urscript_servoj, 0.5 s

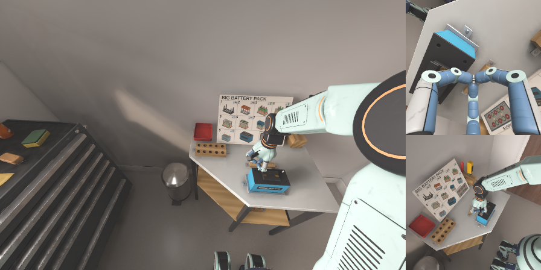R joints 3 15 114 1 42 -9, 419 -17 119, 1 1 -100, 100 9 1, 6, tips 0 -10 132, 10 5 133, -10 5 132. Torso joints 253. Base. Camera 54 216 682, 69 5 -72, 7 -100 0
servoj([0.0447, 0.2699, 1.9810, 0.0218, 0.7267, -0.1546])
rq_move(244)
set_thumb([0.000, -0.010, 0.132])
set_index([0.010, 0.005, 0.133])
set_middle([-0.010, 0.005, 0.132])
set_torso([0.253])
set_base([0.000, 0.000, 0.0000])

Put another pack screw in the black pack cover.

servoj([0.0272, 0.2259, 2.0668, 0.0162, 0.6933, -0.1728])
rq_move(251)
set_thumb([0.000, -0.009, 0.132])
set_index([0.008, 0.004, 0.131])
set_middle([-0.009, 0.004, 0.132])
